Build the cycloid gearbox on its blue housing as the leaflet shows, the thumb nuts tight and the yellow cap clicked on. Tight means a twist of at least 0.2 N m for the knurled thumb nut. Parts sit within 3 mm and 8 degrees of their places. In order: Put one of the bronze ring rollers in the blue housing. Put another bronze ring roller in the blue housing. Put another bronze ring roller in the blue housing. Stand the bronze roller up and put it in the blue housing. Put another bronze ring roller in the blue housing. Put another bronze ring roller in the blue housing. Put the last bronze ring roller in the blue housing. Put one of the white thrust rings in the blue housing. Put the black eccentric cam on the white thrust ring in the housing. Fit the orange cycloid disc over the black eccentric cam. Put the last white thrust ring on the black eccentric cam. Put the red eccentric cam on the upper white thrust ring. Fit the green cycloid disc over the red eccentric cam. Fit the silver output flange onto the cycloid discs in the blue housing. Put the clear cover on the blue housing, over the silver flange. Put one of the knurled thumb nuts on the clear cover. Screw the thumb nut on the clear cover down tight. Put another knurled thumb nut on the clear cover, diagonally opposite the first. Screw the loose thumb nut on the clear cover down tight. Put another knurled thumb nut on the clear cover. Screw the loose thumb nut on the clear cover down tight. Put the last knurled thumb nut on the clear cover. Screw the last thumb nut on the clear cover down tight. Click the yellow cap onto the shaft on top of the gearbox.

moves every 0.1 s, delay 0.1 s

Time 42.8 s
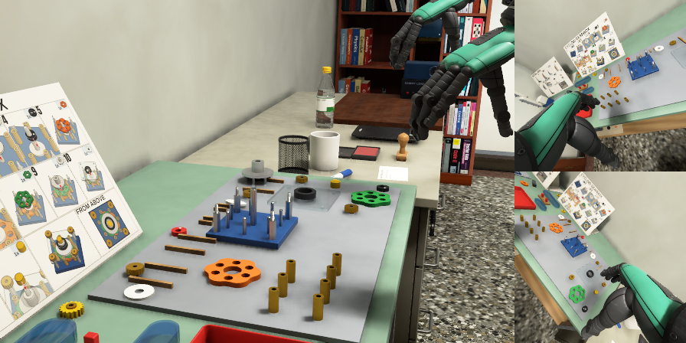C515 R582524533500600500400500497096t515488623i521606624m504606625r487607622l472604602e669513578 L567535439500600500600500504096t515512623i521394624m504394625r487393622l472396602e597530367

hold
R502495500e497501503 L501495500
R503486500500500501500e494497506 L503486500500500501500e505487500
R503478500e495487506 L503476500e507481502
R503474500e497478504 L503473500e507480504
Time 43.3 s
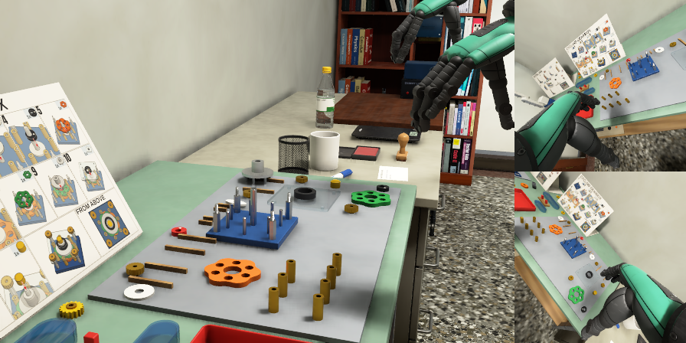C515 R582520533499600500400500497096t515488623i521606624m504606625r487607622l472604602e668512579 L568531439499600500600501504096t515512623i521394624m504394625r487393622l472396602e598527367

R501476500e499475502 L501476500e506483505
R498482500e500476502 L498483500e505487504
R496491500500500499500e500481503 L497492500500500499500e506490501
R496499500e498492502 L497500500e504497499
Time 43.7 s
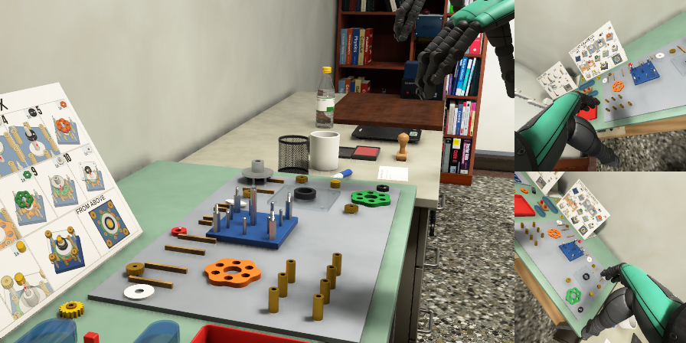C515 R583510533500600501400500497096t515488623i521606624m504606625r487607622l472604602e668502580 L568521439499600500600501504096t515512623i521394624m504394625r487393622l472396602e601519369

R498502500
hold
hold
hold
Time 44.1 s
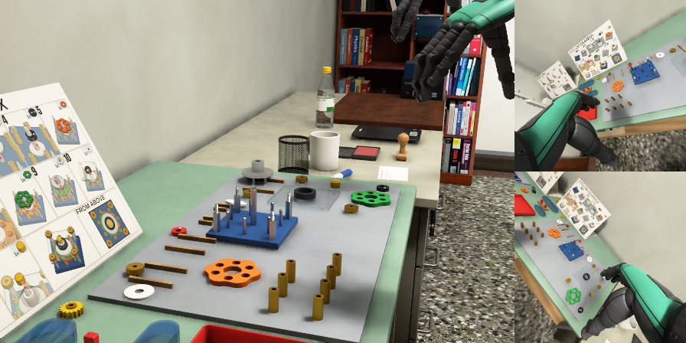C515 R582511533501600500400501497096t515488623i521606624m504606625r487607622l472604602e667500580 L567522439500600500600500504096t515512623i521394624m504394625r487393622l472396602e602519369

B501501499
B505506496
B511514491
B518522486
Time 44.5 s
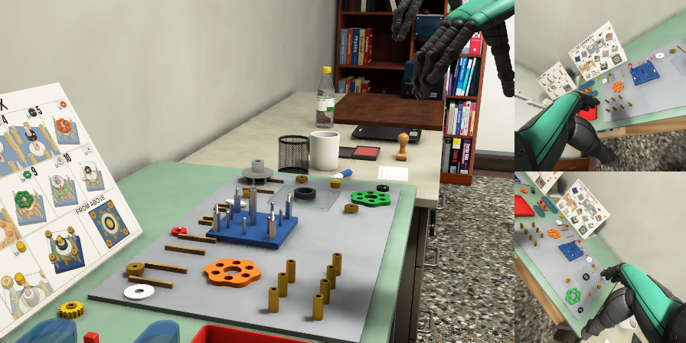C515 R582511533500600500400500497096t515488623i521606624m504606625r487607622l472604602e667500579 L566522439500600500600500503096t515512623i521394624m504394625r487393622l472396602e601519368

B525529481
B530535477
B534540474
B537544471
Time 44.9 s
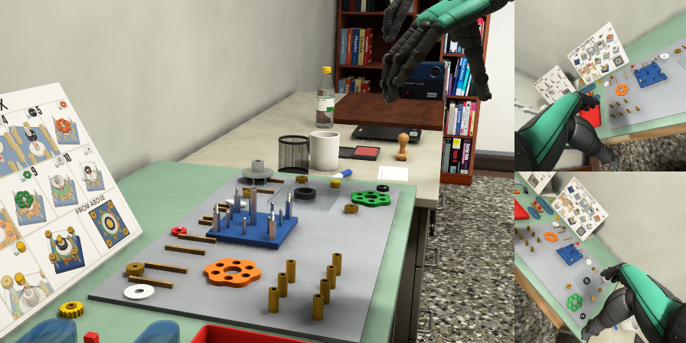C515 R575511525500600500400500503096t515488623i521606624m504606625r487607622l472604602e664500568 L554522433500600500600500497096t515512623i521394624m504394625r487393622l472396602e586519361

B540546469
B540547469
B539546470
B537543472
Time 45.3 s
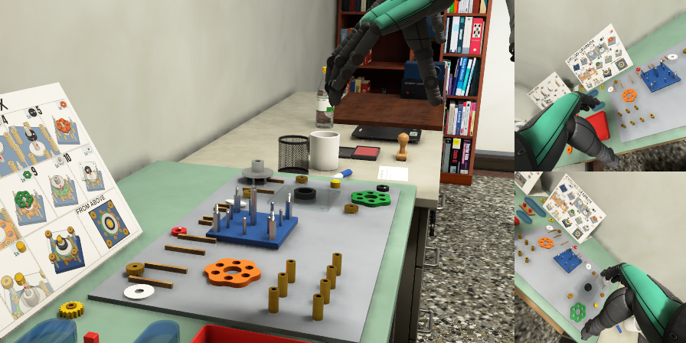C515 R565511515500600500401500512096t515488623i521606624m504606625r487607622l472604602e657500551 L535522425500600500599500488096t515512623i521394624m504394625r487393622l472396602e562519351

B534539474
B529535477
B524528482
B517521487
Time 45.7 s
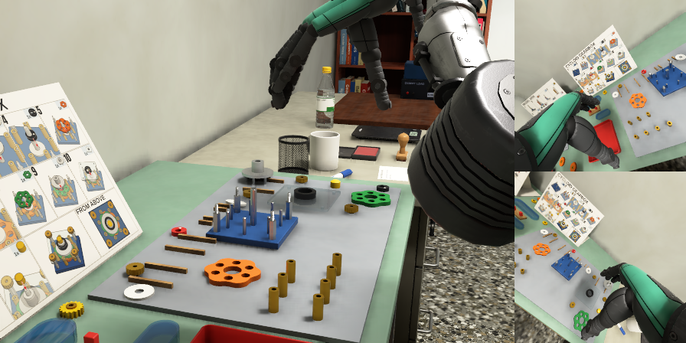C515 R556511507501600500402500520096t515488623i521606624m504606625r487607622l472604602e650500536 L520522420500600500598500481096t515512623i521394624m504394625r487393622l472396602e540519344

B510513492
hold
hold
hold
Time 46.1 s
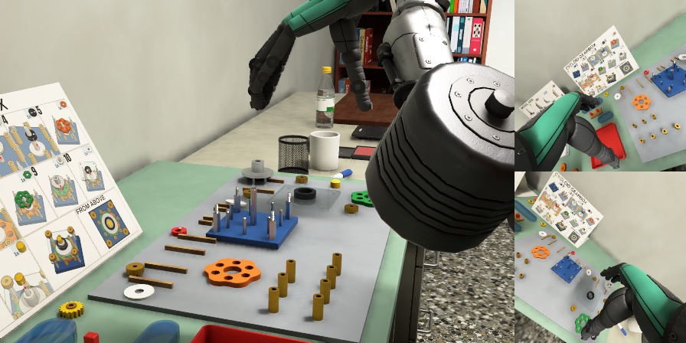C515 R553511505501600501402500521096t515488623i521606624m504606625r487607622l472604602e647500530 L516522418500600500598500479096t515512623i521394624m504394625r487393622l472396602e532519342

hold
hold
hold
Ri499500500m500490500r500497501
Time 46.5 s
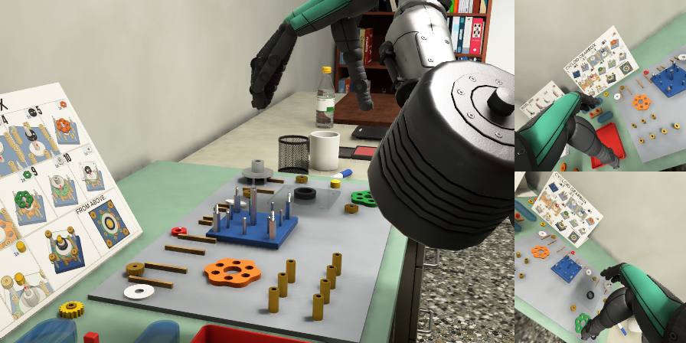C515 R553511506500600500402500521096t515488623i521606624m504606625r487607622l472604602e648500531 L516522419500600500598500479096t515512623i521394624m504394625r487393622l472396602e532519342

Ri497500500m500466493r500476499l501488505
Ri495500500m501445471r501442481l505457504
Ri495500500m502450457r502439455l507437481
Rm502471460r503460449l506449455
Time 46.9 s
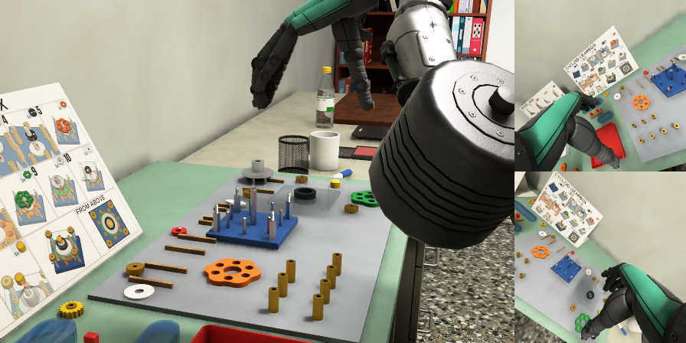C515 R553511506500600500402500521080t515488623i517605624m505561609r487565614l475577609e648500531 L516522419500600500598500479096t515512623i521394624m504394625r487393622l472396602e532519342

Rm501491479l502476457
Rm501497493r501499487l500498476
Rm500500495l501500494
Rm500500495r500500496l501500496
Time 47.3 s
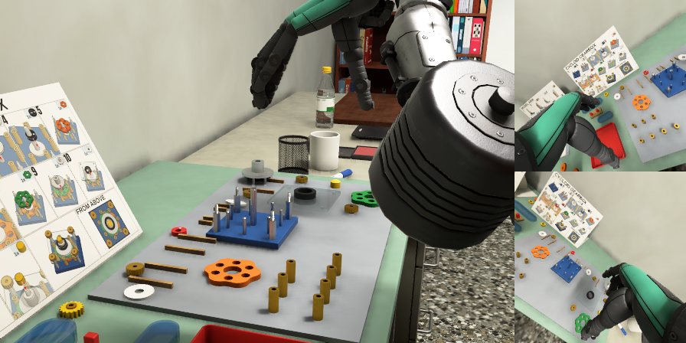C515 R553511506500600500402500521072t515488623i515605624m506543579r490540570l478539563e648500531 L516522419500600500598500479096t515512623i521394624m504394625r487393622l472396602e532519342

hold
Rr500500498
Rr500500499
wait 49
R500511500 L501499490e504496488
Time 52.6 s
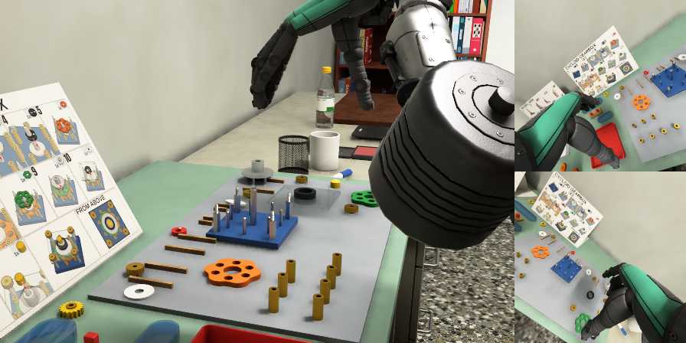C515 R553511506500600500402500521072t515488623i515605624m506544574r490540566l479539560e648500531 L516522419500600500598500479096t515512623i521394624m504394625r487393622l472396602e532519342

R500522500 L501499480e508494476
R500525500 L501499476e511492471
R500523500 L501499478e512491473
R500523500 L501498478e512493476
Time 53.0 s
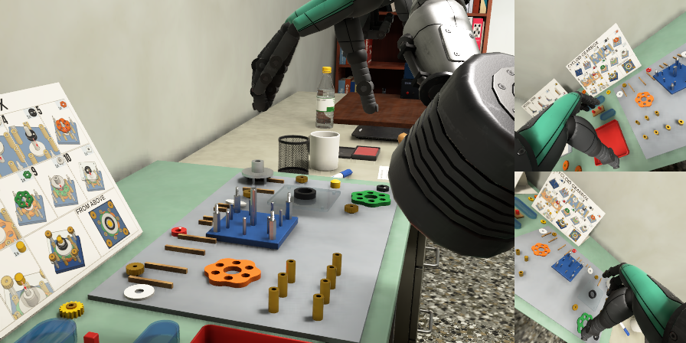C515 R553518506500600500402500521072t515488623i515605624m506544574r490540566l479539560e646508534 L516522412500600500598500479096t515512623i521394624m504394625r487393622l472396602e535517334

R500523499e492526507 L501499478e513495475
R499528497e510505499 L501499474e517492470
R497538494 L502498462e527494460
R493545487500499500500t500504501i500490502 L503497451e532503457
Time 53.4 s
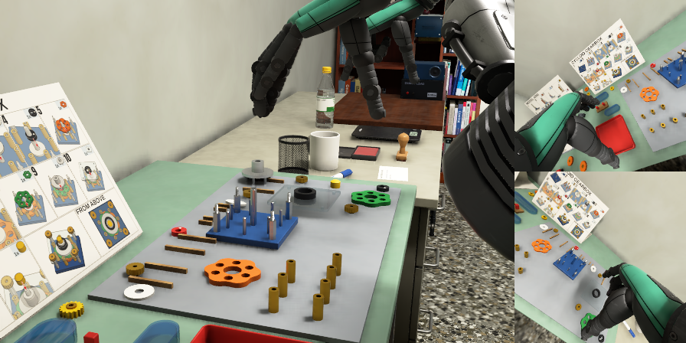C515 R553529506500600500402500521072t515488623i515605624m506544574r490540566l479539560e645517536 L516521403500600500598500479096t515512623i521394624m504394625r487393622l472396602e541513322

R485539476500497500500t500510502i500484502 L503497448
R477531467500496500500t500511501i500484501e443551516 L502497450
R474527463500496500500t500513500i500488500e424570509 L501499451
R473523460500495500500t500510500i500489500e426560496 L501498452
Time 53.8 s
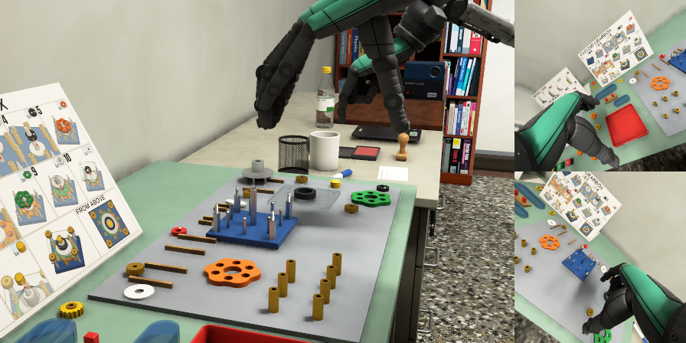C515 R547545496501600500402501518056t515496625i515591626m506544574r490540566l479539560e637525538 L517521381499600501598501479096t515512623i521394624m504394625r487393622l472396602e554516304

R473522457501495500500t500511500i500488500 L502498456
R473522456501495500500t500512500i500488500 L502498462
R472523457500495500500t500511500i500488500 L501499473
R472523458500495500500t500510500i500495500 L501499483
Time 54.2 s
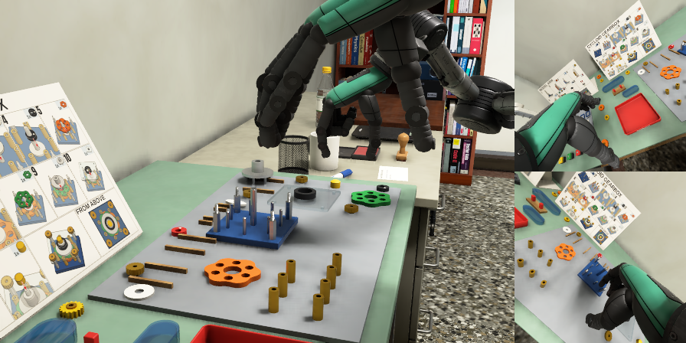C515 R535555479501600500401501511036t515509625i515577626m506544574r490540566l479539560e608545535 L518520363500600500598500479096t515512623i521394624m504394625r487393622l472396602e569520294

R472523458500495501500t500509500i500494500
R473523458500496501500t500510500 L500499498
R473523459500496501500t500503499i500492498l500500499
R474523461500495501500t501518496i502479494m500500498r500501498l500500498
